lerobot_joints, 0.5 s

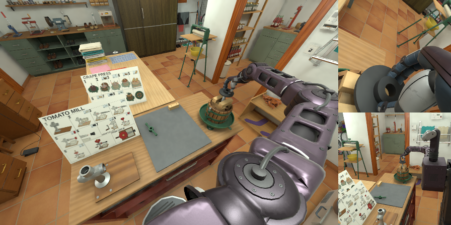R joints 72 93 -80 65 97 -46 -4, 392 -654 1117, 1 0 -100, 90 -43 1, 33, tips 12 15 105, 20 61 106, 5 60 105, -8 35 47, -18 35 43. Torso joints 812. Base. Camera 116 -49 1532, 56 -37 -74, -55 -83 0
{"j1.pos": 71.9, "j2.pos": 93.2, "j3.pos": -79.8, "j4.pos": 65.0, "j5.pos": 97.0, "j6.pos": -45.8, "j7.pos": -4.0, "grip.pos": 40, "thumb_x.pos": 12.5, "thumb_y.pos": 15.3, "thumb_z.pos": 104.5, "index_x.pos": 20.1, "index_y.pos": 60.7, "index_z.pos": 105.6, "middle_x.pos": 5.2, "middle_y.pos": 60.3, "middle_z.pos": 105.3, "ring_x.pos": -8.1, "ring_y.pos": 35.2, "ring_z.pos": 47.3, "little_x.pos": -18.3, "little_y.pos": 34.9, "little_z.pos": 42.7, "t1.pos": 812.1, "forward.pos": 0.0, "left.pos": 0.0, "turn_left.pos": 0.0}

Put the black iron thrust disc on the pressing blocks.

{"j1.pos": 70.9, "j2.pos": 92.7, "j3.pos": -81.0, "j4.pos": 63.9, "j5.pos": 99.4, "j6.pos": -43.9, "j7.pos": -5.3, "grip.pos": 22, "thumb_x.pos": 14.1, "thumb_y.pos": 35.7, "thumb_z.pos": 99.6, "index_x.pos": 18.8, "index_y.pos": 49.7, "index_z.pos": 103.2, "middle_x.pos": 5.0, "middle_y.pos": 51.2, "middle_z.pos": 102.1, "ring_x.pos": -8.2, "ring_y.pos": 34.6, "ring_z.pos": 47.8, "little_x.pos": -18.0, "little_y.pos": 34.9, "little_z.pos": 42.6, "t1.pos": 812.3, "forward.pos": 0.1, "left.pos": -0.1, "turn_left.pos": 0.0}
